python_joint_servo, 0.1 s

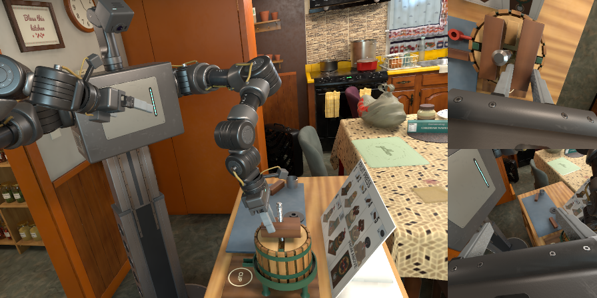R joints 84 41 -48 120 -61 46 -103, 368 -80 1398, -42 78 -46, 86 50 7, 110. L joints 94 11 -120 86 -69 -8 28, 585 165 1025, 21 18 -96, 67 -75 0, 31. Torso joints 912. Base. Camera 1137 -316 1546, -78 51 -35, 58 80 -14
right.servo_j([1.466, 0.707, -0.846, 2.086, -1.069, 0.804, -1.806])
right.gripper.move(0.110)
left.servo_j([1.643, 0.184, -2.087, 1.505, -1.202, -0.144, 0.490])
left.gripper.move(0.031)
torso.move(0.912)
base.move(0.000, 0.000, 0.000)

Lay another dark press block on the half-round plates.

right.servo_j([1.474, 0.706, -0.844, 2.081, -1.070, 0.810, -1.801])
left.servo_j([1.629, 0.182, -2.098, 1.499, -1.188, -0.153, 0.488])
left.gripper.move(0.000)
torso.move(0.908)
